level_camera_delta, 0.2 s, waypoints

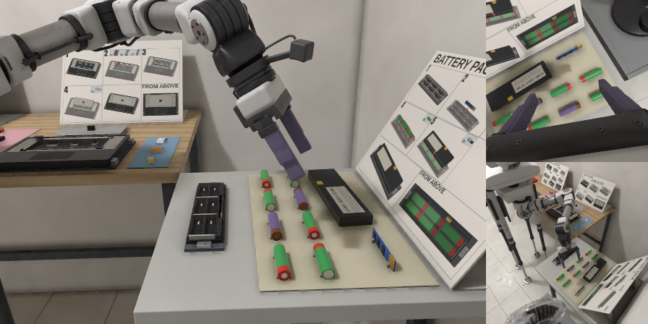R 79 199 542, 50 86 -11, -23 1 -97, 102. Camera 340, -1 35 93, 100 2 0

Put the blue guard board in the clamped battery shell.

R550528478498487492500
